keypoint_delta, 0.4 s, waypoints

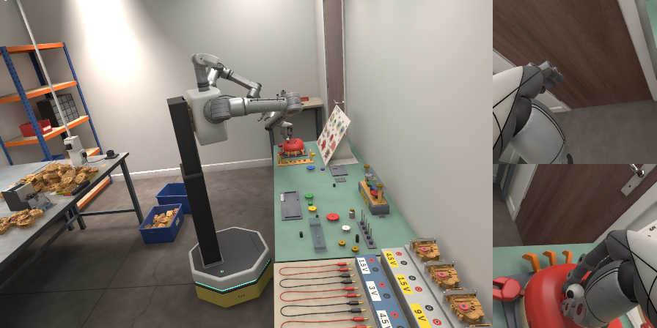R 184 713 2071, 5 100 5, 79 -7 60, 3, tips 17 38 133, 25 61 135, 5 55 134, -11 46 61. L 88 633 2335, 0 100 0, -90 0 -44, 104, tips 6 38 115, 25 -142 112, 7 -143 113, -11 -143 109. Base. Camera 807, -6 38 92, 99 15 0

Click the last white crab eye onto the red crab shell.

R500519501503500501496501496t503530487i497484493m500489493r500500499 L500501500501499501500499501t500501499i500500500m500500500r500500500 B500500500
